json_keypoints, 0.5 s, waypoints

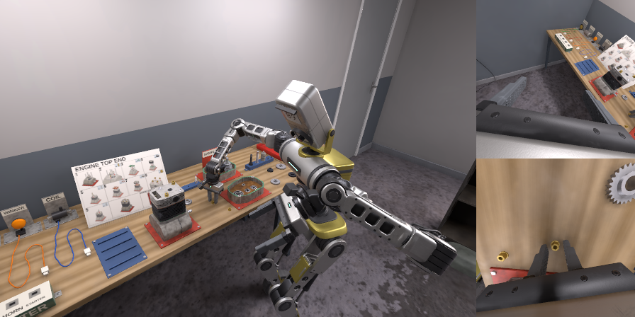R 386 -320 20, 0 0 -100, 68 -73 0, 30. L 404 347 422, 80 -17 -57, -21 -98 1, 110. Base. Camera 612 797 893, -27 -84 -47, -96 29 4
{"right": {"points": [386.6, -319.6, 139.7, 369.3, -301.6, 19.7, 403.5, -338.0, 19.7]}, "left": {"points": [308.2, 367.6, 491.1, 390.8, 283.3, 422.5, 417.7, 410.4, 421.8]}, "base": [0.0, 0.0, 0.000]}

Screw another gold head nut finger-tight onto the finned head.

{"right": {"points": [386.0, -319.7, 135.2, 379.1, -312.5, 15.2, 392.8, -327.1, 15.2]}, "left": {"points": [308.2, 367.5, 490.5, 390.7, 283.3, 421.8, 417.7, 410.4, 421.2]}}
